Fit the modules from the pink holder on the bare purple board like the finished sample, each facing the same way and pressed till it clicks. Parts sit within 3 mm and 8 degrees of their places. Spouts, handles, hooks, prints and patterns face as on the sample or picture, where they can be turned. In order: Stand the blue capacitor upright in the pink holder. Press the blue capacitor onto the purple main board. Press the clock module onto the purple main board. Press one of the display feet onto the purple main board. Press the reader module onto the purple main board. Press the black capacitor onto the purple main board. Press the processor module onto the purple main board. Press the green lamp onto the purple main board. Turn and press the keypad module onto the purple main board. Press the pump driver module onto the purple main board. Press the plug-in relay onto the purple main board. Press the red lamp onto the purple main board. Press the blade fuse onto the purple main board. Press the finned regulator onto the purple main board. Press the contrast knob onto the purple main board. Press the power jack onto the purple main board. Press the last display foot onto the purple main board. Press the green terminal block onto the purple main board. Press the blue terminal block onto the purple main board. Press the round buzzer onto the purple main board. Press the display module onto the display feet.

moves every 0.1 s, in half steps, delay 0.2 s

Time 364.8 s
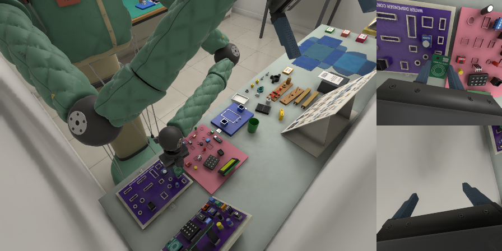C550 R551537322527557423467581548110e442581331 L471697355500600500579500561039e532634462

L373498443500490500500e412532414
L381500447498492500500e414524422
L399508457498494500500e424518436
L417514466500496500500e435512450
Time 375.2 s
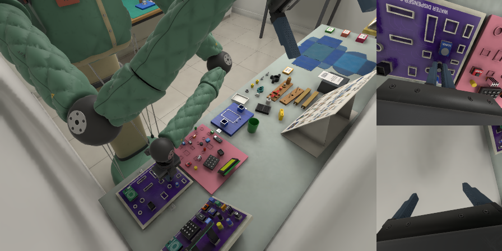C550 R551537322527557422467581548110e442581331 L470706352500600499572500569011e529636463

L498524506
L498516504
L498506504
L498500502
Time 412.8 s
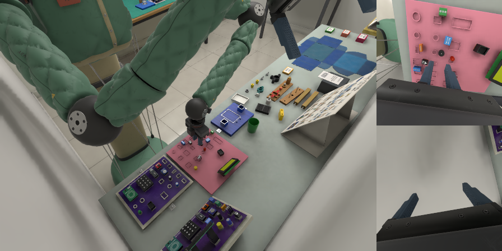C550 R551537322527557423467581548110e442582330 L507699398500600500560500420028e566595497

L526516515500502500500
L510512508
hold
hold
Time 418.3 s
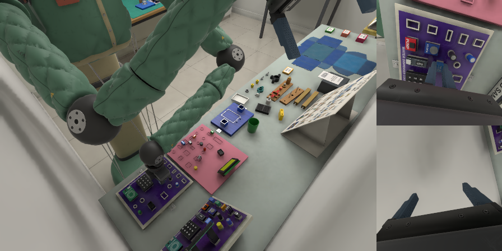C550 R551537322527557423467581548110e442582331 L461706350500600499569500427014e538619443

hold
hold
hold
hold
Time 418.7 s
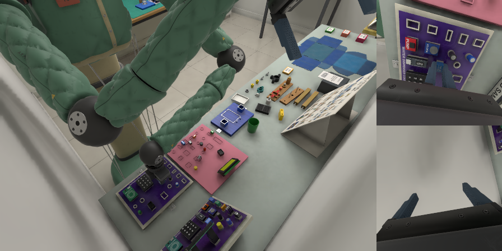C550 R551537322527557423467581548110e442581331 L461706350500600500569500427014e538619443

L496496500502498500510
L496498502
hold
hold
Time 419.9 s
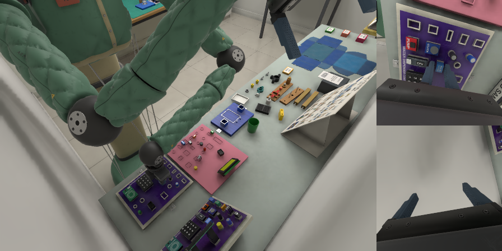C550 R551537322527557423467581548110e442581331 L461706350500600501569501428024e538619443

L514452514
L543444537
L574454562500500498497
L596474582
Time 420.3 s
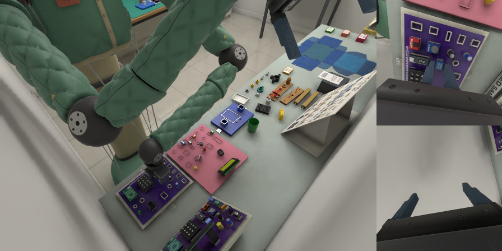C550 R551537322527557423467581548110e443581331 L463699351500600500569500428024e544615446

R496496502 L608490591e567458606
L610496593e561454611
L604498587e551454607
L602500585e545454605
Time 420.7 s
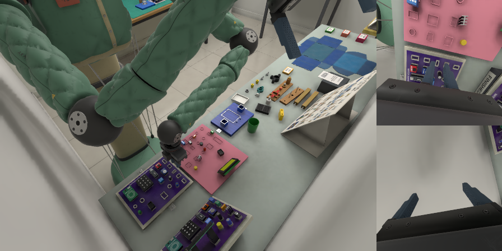C550 R551537322527557422467581548110e442581331 L484695369500600500569500428021e558606469

L588508574e532462589
L572518560e520474570
L549528543
L525532523
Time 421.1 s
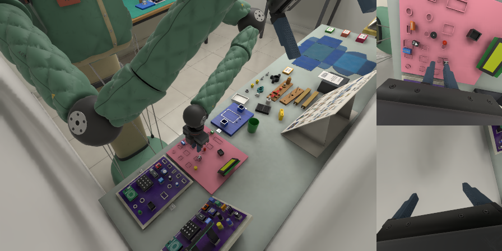C550 R551537322527557422467581548110e442581330 L504696385500600500569500428021e565598489

L506526510
hold
hold
hold
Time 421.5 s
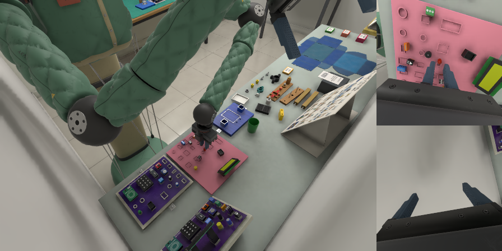C550 R551537322527557423467581548110e442582330 L510702390500600500569500428021e565598492

hold
L498506500
L498516500
L498522500
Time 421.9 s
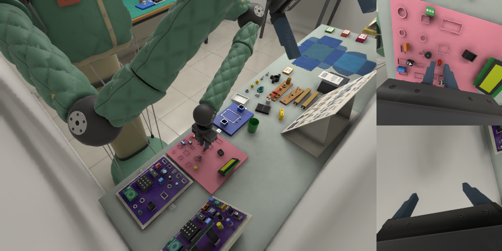C550 R551537322527557423467581548110e442582330 L510703390500600500569500428021e565599492

L498522500
L498518500
L498512500
hold
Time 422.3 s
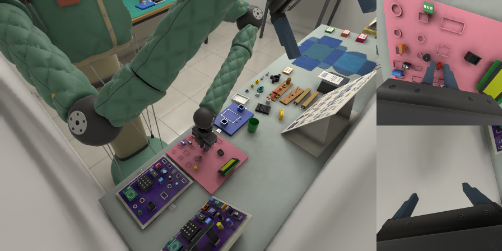C550 R551537322527557423467581548110e442582330 L510708390500600500569500428021e563601491

L496500502
L496498502500500500479
hold
hold
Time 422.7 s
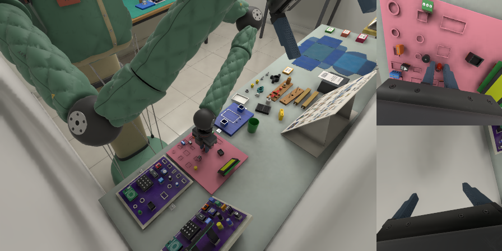C550 R551537322527557423467581548110e442582330 L510709390500600500569500428021e563601491

hold
hold
hold
L498480500
L494460496
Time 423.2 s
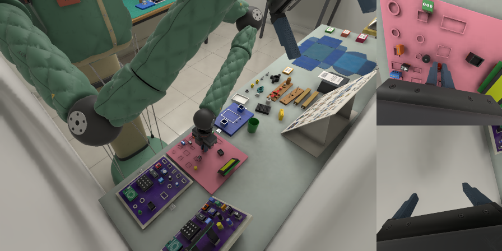C550 R551537322527557423467581548110e442582330 L510709390500600500569500428010e563601491

L478440481
L455432463e505490456
L428448440500502500500e490510424
L406472418e473530399
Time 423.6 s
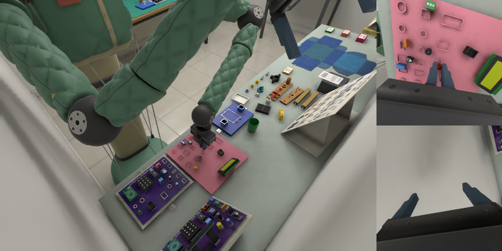C550 R551537322527557422467581548110e442582330 L506698386500600500569500428010e564599488

L396490409e457542385
L396494409e451540385
L396496411e445540387
L398498411e439536389
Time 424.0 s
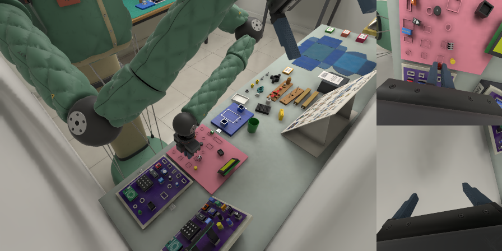C550 R551537322527557423467581548110e442582330 L485695368500600500569500427010e557606465

L396498409e431534388
L396496409e425530390
L394496409e421526392
L396498411e417520398
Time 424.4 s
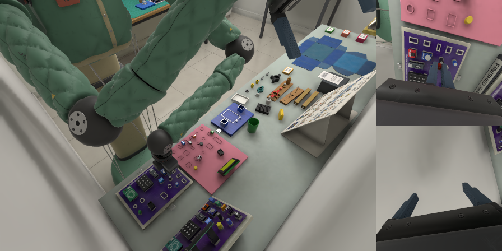C550 R551537322527557423467581548110e442581331 L464695349500600501569500427010e543613442

L402500414e416518406
L408504420e416516414
L424514436e426514434
L441524451e437514450
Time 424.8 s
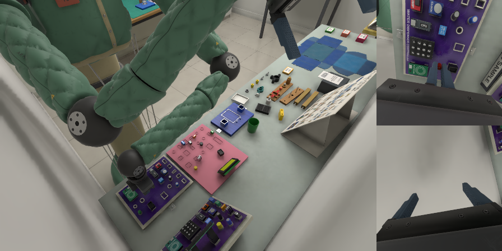C550 R551537322527557423467581548110e442581331 L444696331500600501569500427010e526617423

L467530473
L486526488
L496516498
hold
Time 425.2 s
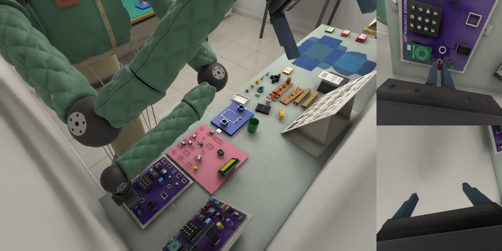C550 R551537322527557423467581548110e443581331 L436702323500600500569500428010e516620416

hold
hold
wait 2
L498502500
L498506500
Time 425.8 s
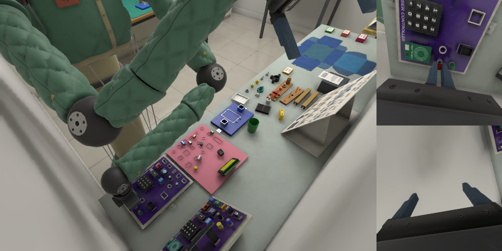C550 R551537322527557423467581548110e443581331 L436702323500600500569500427011e516620416

L498512500
L498514502
L498518504
L500522504
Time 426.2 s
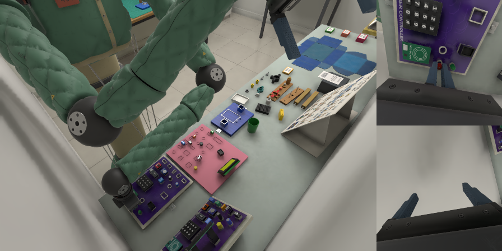C550 R551537322527557423467581548110e443581331 L436705323500600500569500428011e515621416

L500530506
L498532506
hold
L498526504
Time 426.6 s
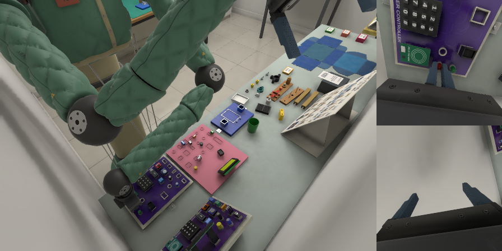C550 R551537322527557422467581548110e442581331 L436706323500600500569500427011e515622417

L498516504
L498508502
L496502500
L496496500
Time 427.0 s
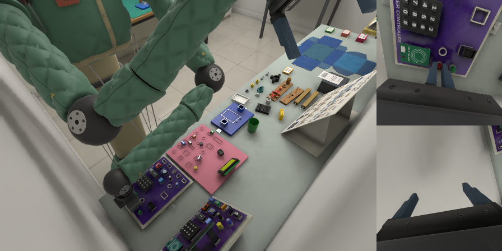C550 R551537322527557423467581548110e442582331 L436706323500600500569500427011e515622417

hold
hold
L496496500498500500510
L496498500500500500509
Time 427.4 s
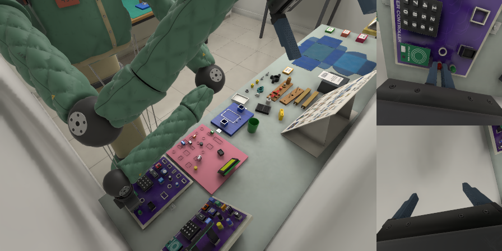C550 R551537322527557423467581548110e443581331 L436706323500600500569500427011e515622417

hold
hold
hold
hold
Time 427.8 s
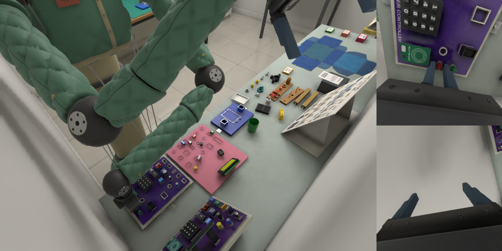C550 R551537322527557423467581548110e443581331 L436706323500600500569500427020e514622416

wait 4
L500498502
hold
hold
hold
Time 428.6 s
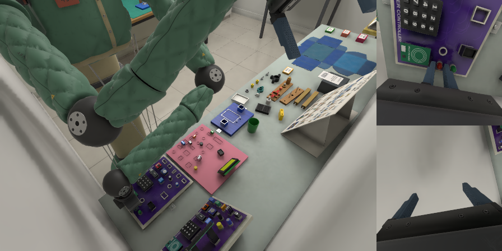C550 R551537322527557423467581548110e443581331 L436706323500600500569500427020e515622417

L500480502
L504462510
L523454535e541482521
L544460565500498500500e565482546
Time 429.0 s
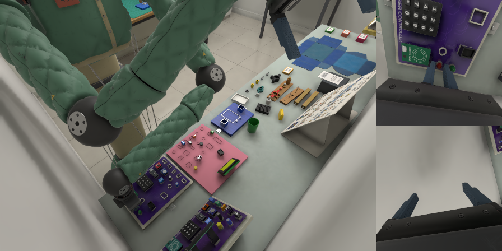C550 R551537322527557423467581548110e443581331 L436703324500600500569500427020e516621417

L564474592e580486574
L577486610500498500500e584490594
L579494614500498500500e581490602
L581500616500496500500e579486608
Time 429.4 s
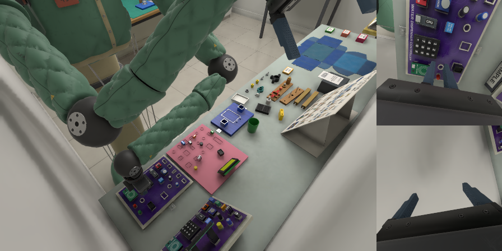C550 R551537322527557423467581548110e442581331 L449697341500600500570500428020e532618432

L577500612
L577500612502498500500
L579500616502496500500
L579498612
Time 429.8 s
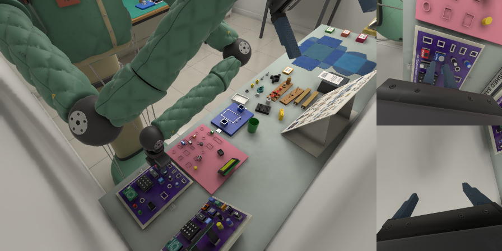C550 R551537322527557423467581548110e442581331 L466697365500600499571500430020e548614456

L579498612e553458615
L577498612502496500500e549452615
L577500610e541452615
L571504602e531456609
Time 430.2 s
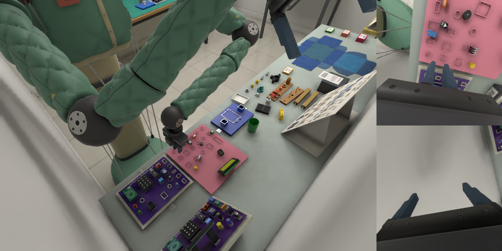C550 R551537322527557423467581548110e442581331 L483697389500600500573500432020e560606482

L558508585500498500500e522462589
L546514567
L527520541
L515524522
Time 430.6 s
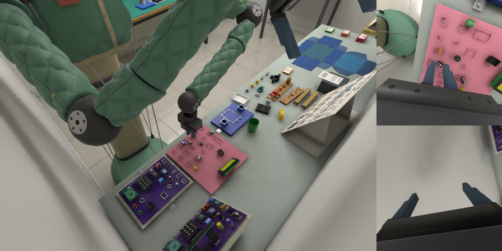C550 R551537322527557422467581548110e442582330 L496699407499600500574500433020e565598502

L502516506
L498504502
hold
hold
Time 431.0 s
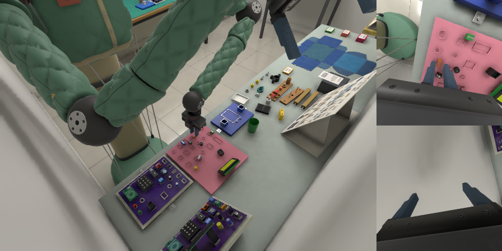C550 R551537322527557423467581548110e442582330 L498703410500600500574500433020e565598505

hold
hold
hold
L496496498
hold
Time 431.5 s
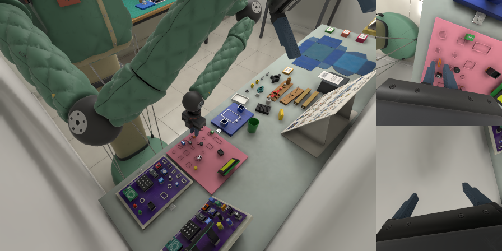C550 R551537322527557423467581548110e442582330 L498702410500600500574500433020e565598505

hold
hold
L498506500
L498516500
L496522502
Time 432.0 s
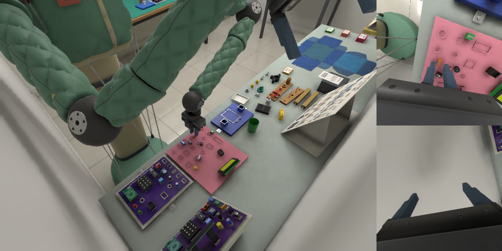C550 R551537322527557423467581548110e442582330 L498702410500600500574500433020e564599505

L496524502
L498518500
L498512500500500498500
hold
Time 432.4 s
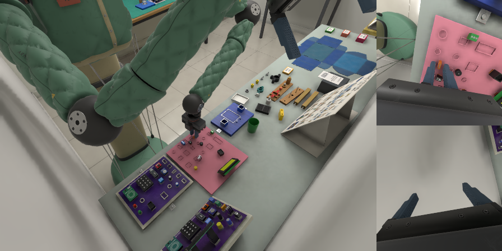C550 R551537322527557423467581548110e442582330 L498707410500600500574500433020e563601504

hold
hold
L496498500500500500480
hold
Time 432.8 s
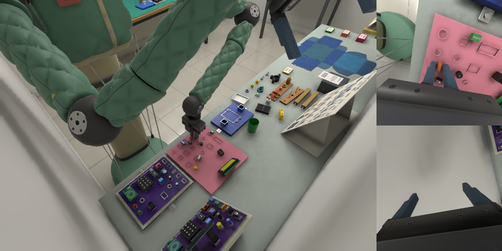C550 R551537322527557423467581548110e442582330 L498709410500600500574500433020e563601504

hold
hold
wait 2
L498482500
L494466494
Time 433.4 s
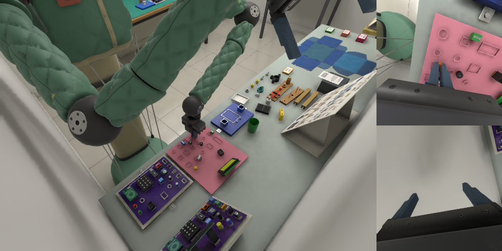C550 R551537322527557423467581548110e442582330 L498709410500600500574500433006e563602504

L483456472
L469454445500502500500e503502442
L456464415e494514410
L447480395500504500500
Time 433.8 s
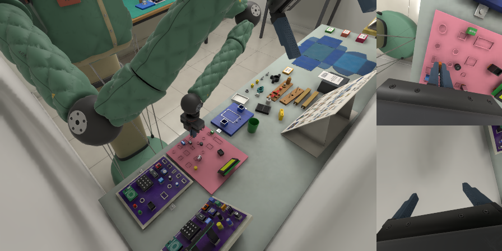C550 R551537322527557422467581548110e442582330 L495701404500600500574500432006e564601499

L441492385500506500500
L441496389500506500500
L443498395500506500500
L452498407e466520401
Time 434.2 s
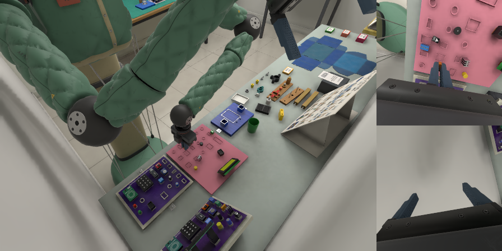C550 R551537322527557423467581548110e442582330 L484699381500600500571501430006e558608476

L458502423498504498500
L467506441
L475512461
L487514478
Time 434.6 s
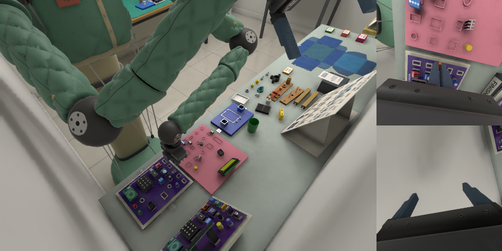C550 R551537322527557423467581548110e442581331 L475700364500600500569500428006e551612459

L494510492
hold
hold
hold
